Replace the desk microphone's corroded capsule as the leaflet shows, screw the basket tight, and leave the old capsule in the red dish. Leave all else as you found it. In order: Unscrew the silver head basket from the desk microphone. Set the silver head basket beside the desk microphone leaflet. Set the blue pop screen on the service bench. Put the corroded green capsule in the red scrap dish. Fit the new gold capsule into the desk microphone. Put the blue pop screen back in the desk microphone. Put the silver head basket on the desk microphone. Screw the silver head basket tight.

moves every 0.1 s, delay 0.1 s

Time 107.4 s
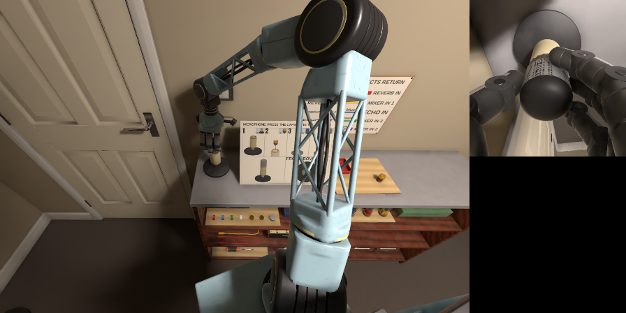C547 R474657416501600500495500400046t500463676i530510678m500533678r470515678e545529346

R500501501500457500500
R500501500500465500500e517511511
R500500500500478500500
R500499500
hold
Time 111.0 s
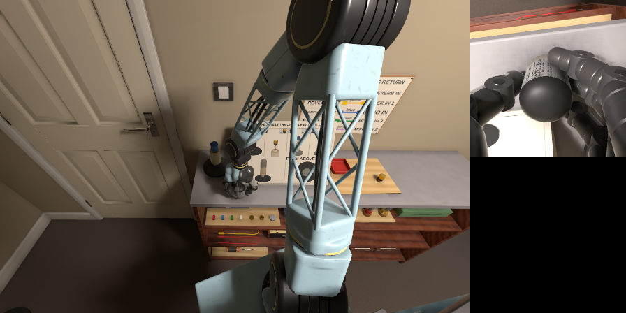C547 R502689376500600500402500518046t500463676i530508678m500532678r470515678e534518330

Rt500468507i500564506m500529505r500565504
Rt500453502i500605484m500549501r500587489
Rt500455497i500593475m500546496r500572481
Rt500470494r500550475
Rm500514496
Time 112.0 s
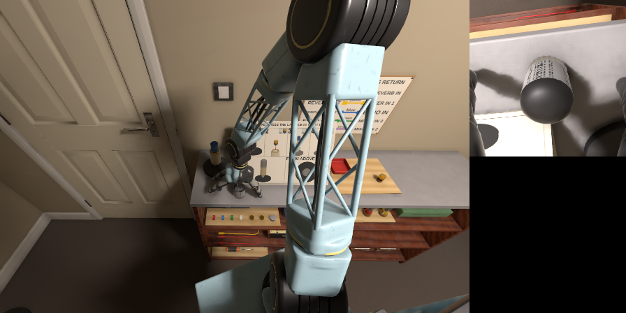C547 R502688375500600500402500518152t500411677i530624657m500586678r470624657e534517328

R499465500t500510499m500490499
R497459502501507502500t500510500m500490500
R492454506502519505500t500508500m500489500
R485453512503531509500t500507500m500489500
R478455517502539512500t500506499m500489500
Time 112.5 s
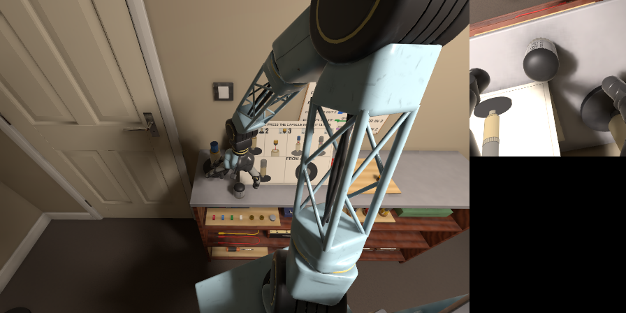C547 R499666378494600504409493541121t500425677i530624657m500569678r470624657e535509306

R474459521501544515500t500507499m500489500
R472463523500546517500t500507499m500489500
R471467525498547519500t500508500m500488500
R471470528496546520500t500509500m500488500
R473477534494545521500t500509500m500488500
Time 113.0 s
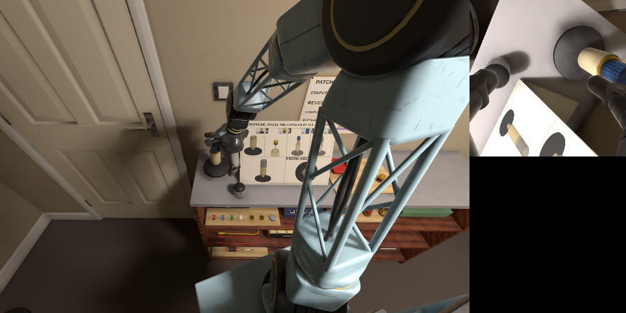C547 R484647391473595517475477594094t500435676i530624657m500552678r470624657e534507296

R475486540493543522500t500509500m500489500
R480497543493538521500t500509500m500489500
R487506541493531518500t500510500m500489500
R494511534494523514500t500510500m500495500e512511535
R498513526496516510500t500510500m500495500
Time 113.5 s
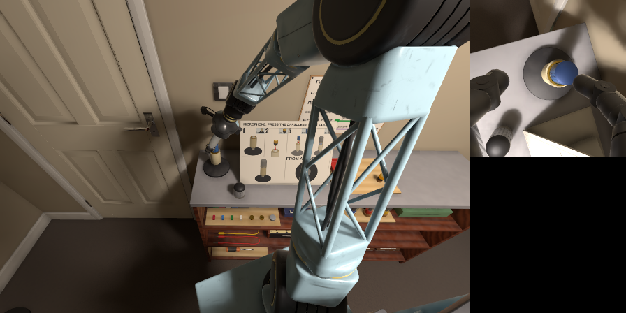C547 R474645411458587526541493591066t500447676i530624657m500537678r470624657e536510310

R500510517498509506500t500510500
R499505507500504503500t500511500
Rt500503500
Rt500503500i500498502m500494499r500499501
Ri500501500m500499500r500501500
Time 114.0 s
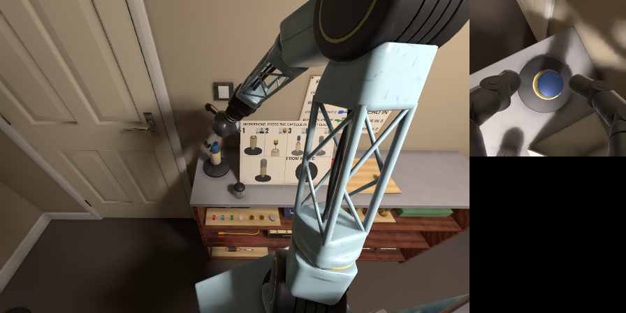C547 R474648415455585529550497587053t500458676i530624657m500533678r470624657e538512315

R501505501t500505500m500497500
R502512502t500508500m500496500
R502517503t500511500
R501516503t500512500m500495500
R501512501t500505500m500496500
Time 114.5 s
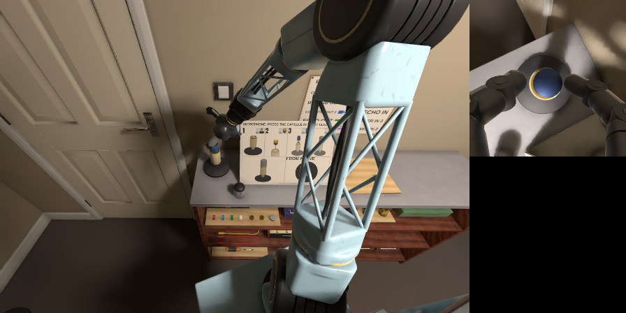C547 R475653416455585529549497587037t500468676i530624658m500528678r470625657e540514320

R501508500t500505500i500501499m500496500
Rt500504498i500500499m500494498r500499501
R500502500t500513496i500497502m500482494r500495504
Rt500519493i500494505m500472488r500493506
R500500500i500493505m500473489r500493506
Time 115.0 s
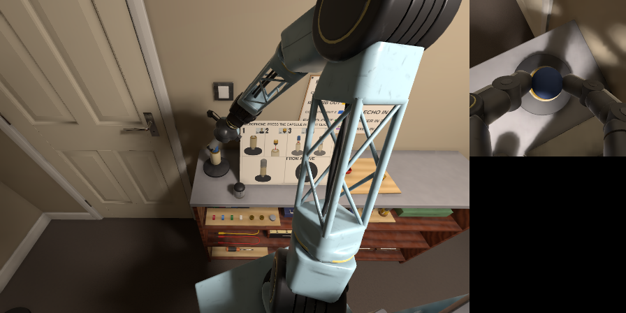C547 R475656416455585529549497587029t500472675i530617664m500524677r470621660e541515322

Ri500494504m500474490r500492506
R500497500i500496503m500475491r500492506
R500494500i500499500r500492506
R500488500i500501499r500492505
R500482499t500517495r500492505
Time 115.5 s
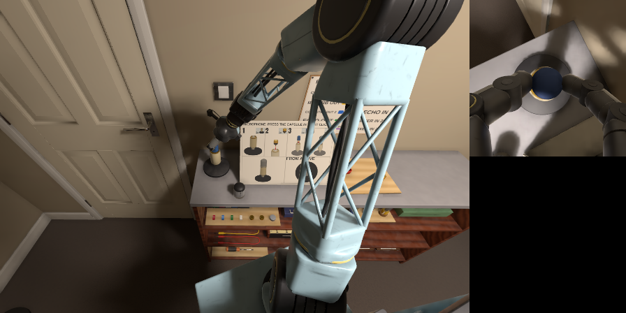C547 R475653416455585529549497587029t500472675i530605672m500524677r470610669e540514320

R500476500t500516495m500476491r500493504
R499474499r500493504
R498476496m500477491r500494503
R496481488
R491489477499503500500t500515495m500478492r500496502
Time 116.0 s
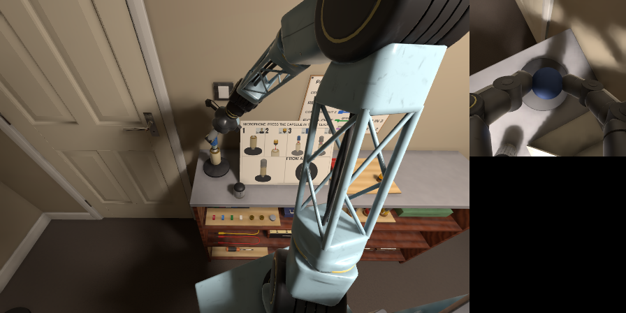C547 R474641414455585529550497587029t500472675i530603673m500524677r470599674e537510309

R486500466499507500500r500496501
R483510459499510499500
R482516454499513499500i500505497r500497501
R484517460500513499500
R490514474500509500500
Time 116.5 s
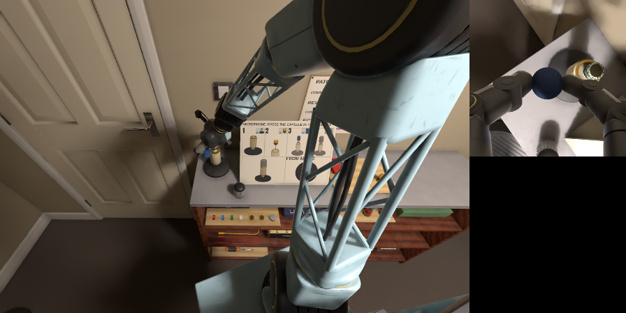C547 R466646394462586536565497576029t500472675i530606672m500524677r470595676e531507295

R495512487500506500500
R497511491500505500500
R495510490500504500500
R495510490500504500500
R497512490499504500500
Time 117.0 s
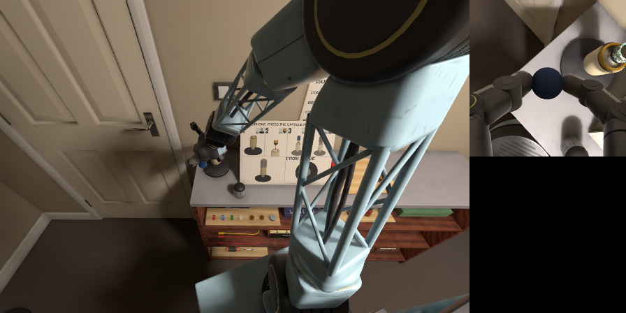C547 R464652388466585539572497569029t500472675i530608670m500524677r470594676e529507295

R497512491500505500500
R497514493500505500500
R498516495500505500500
R499517497500505500500
R498516497501505500500
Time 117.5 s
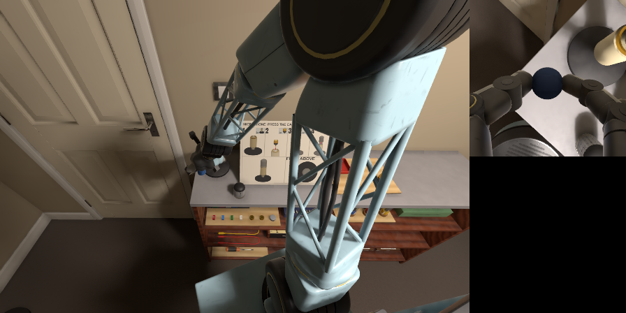C547 R462659384469586542578497563029t500472675i530608670m500524677r470594676e524508298

R498517497501505500500
R499519497500505500500
R500529498500507500500
R500541500501508500500
R499543501501506500500
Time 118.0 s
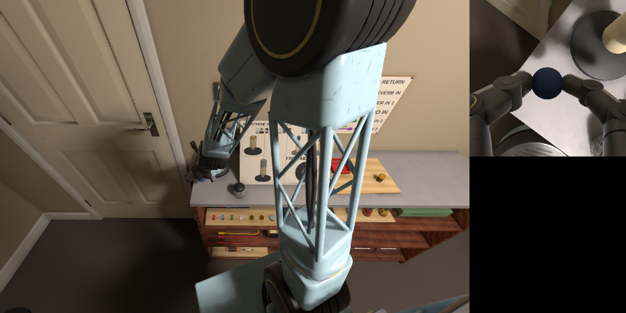C547 R462673384474585546584497553029t500472675i530608670m500524677r470594676e515512311

R500535501
R501524500500501501500
R500517499
R500511500
R500507500501500500500
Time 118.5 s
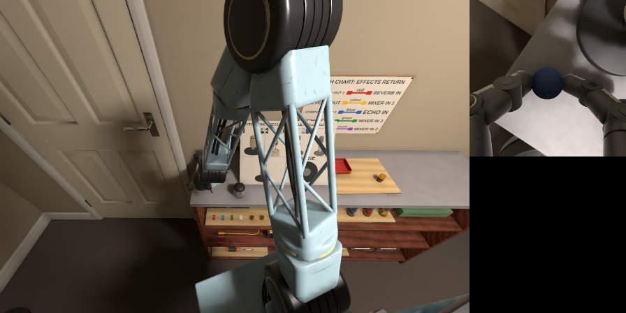C547 R462686384475585547586497551029t500472675i530608670m500524677r470594676e512519326

R500504500
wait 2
Rt500508498m500487496
R501502500t500501500m500499500
R501501500t500499500m500501500
hold
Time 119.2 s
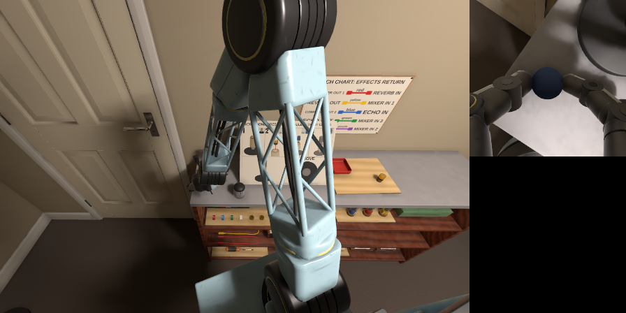C547 R462686384475584547586497551031t500471675i530608670m500526677r470594676e511519326

R500500501t500499500
Rt500499500m500501500
Rt500495500m500504500
Rt500492500i500508494m500508500r500514493
Rt500494500i500507495r500520489
R500499500t500499500i500513490m500502500r500522486
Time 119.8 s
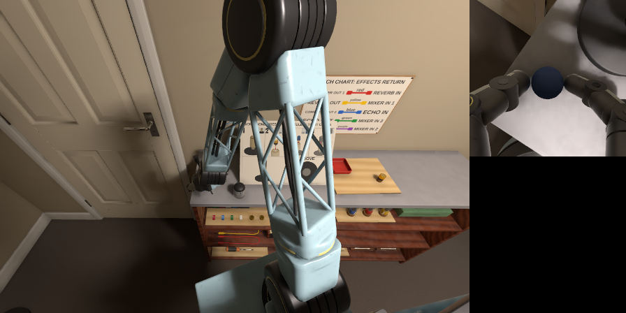C547 R462687384475585547586497551043t500465676i530610669m500531678r470601673e511519327

R500492500t500502500i500510492r500516489
R500483499i500509492r500511491
R500471498i500506495r500507494
R500462498
R501454501499496500500r500505496
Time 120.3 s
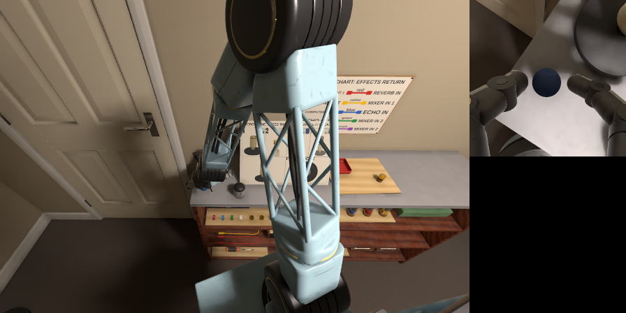C547 R462678383475584547586497551043t500466676i530623658m500532677r470620661e514513313

R503449505499490499500
R505460508499489499500
R504478508499492499500
R503491509499495500500
R502494508500496500500
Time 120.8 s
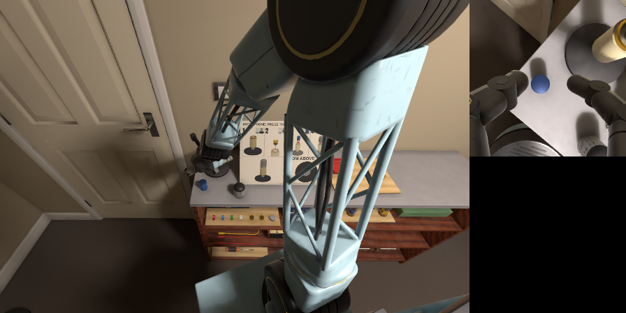C547 R463659386470585543578497562043t500466676i530625657m500532677r470625657e524508299

R504492508500496500500
R503492507500496500500
R502493506500496500500
R503493507500496500500
R503493508500496501500
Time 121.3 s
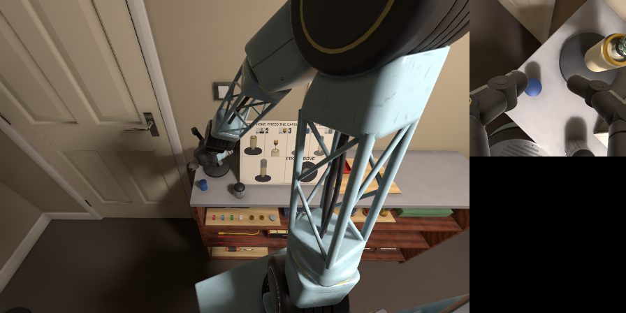C547 R465656390467585541574496567043t500466676i530625657m500532677r470625657e529508300

R503493508500496501500
R505493512500494500500e506501504
R508493521500491500500e507502511
R510493529500489501500e511504519
R514493534500488501500
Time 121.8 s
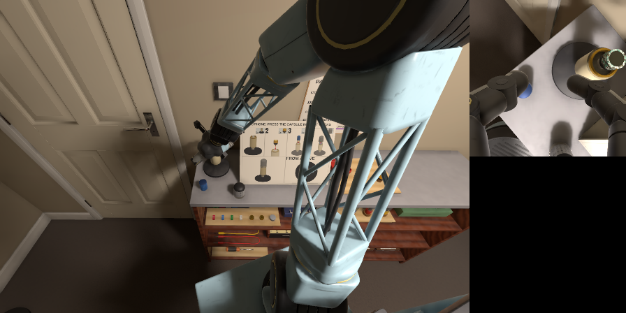C547 R468652397462585536565497576043t500466676i530625657m500532677r470625657e534509305

R515494537501487501500
R514496536501488501500
R513498531501492501500
R509498521501496501500
R503498510
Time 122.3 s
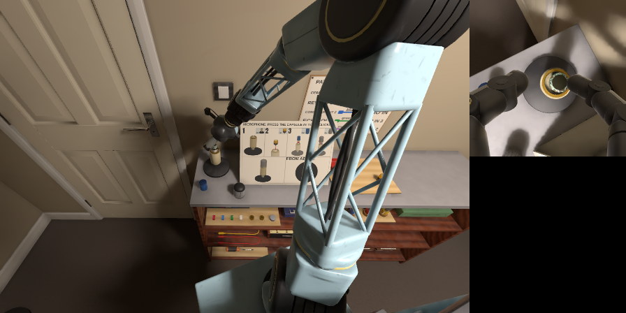C547 R474650415454584529549497587043t500466676i530625657m500532677r470625657e541513317

R501499502
hold
hold
R500509501t500503500m500498500
R500517501t500506500m500495500
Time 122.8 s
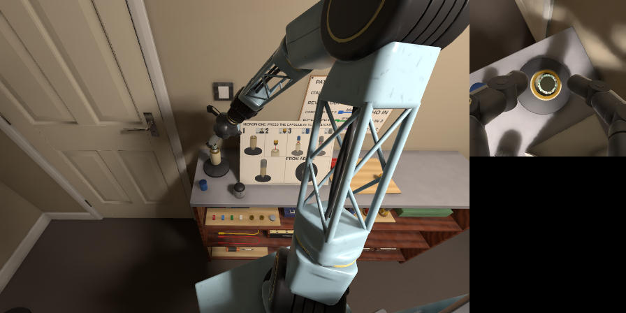C547 R475650416454584529549496587042t500466676i530625657m500532677r470625657e542514318

R501519501t500509500m500491500
R501515500t500511500m500489500
R500510500t500506500m500493500
R500506500t500507498i500499501m500490497r500497502
Rt500516494i500496504m500476490r500494505
